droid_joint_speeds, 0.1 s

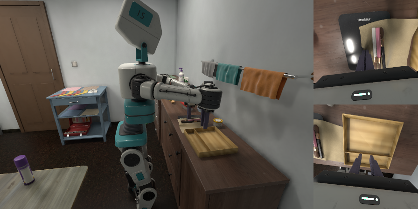R joints 87 35 -93 103 -94 86 -111, 443 -129 123, 0 0 -100, -1 -100 0, 31. L joints 68 40 -85 98 -108 83 58, 456 182 31, 1 -1 -100, -1 -100 1, 2. Torso joints 396. Base. Camera 32 -932 588, 12 93 -35, 99 -14 -2

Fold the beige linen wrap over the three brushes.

[0.00, 0.00, 0.00, 0.00, 0.00, 0.00, 0.00, 0.76, 0.00, 0.00, 0.00, 0.00, 0.00, 0.00, 0.00, 1.00, 0.000, 0.000, 0.000, 0.00]
